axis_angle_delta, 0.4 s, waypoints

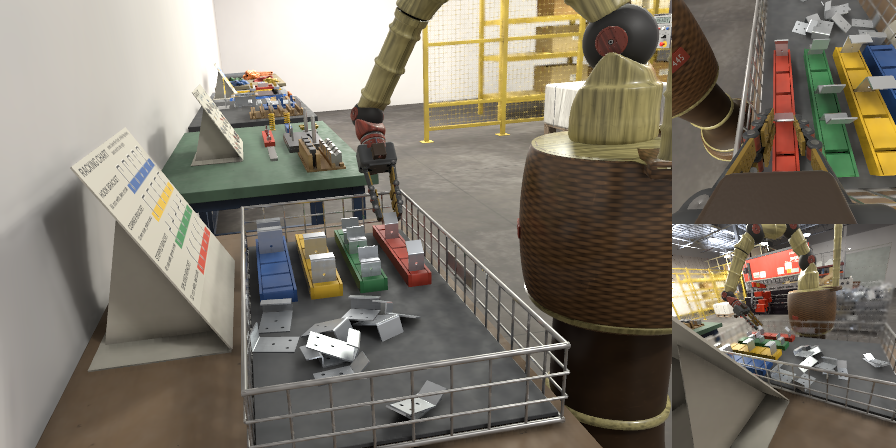R 496 -61 100, -28 63 -72, 92 40 0, 31. Base. Camera 264 1210 500, 26 -91 -31, -97 -25 -6

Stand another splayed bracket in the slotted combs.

position: 0.0 0.0 0.0; rotation: 0.25 0.97 0.00 0.6; gripper: 4.2
base: 0.0 0.0 0.0
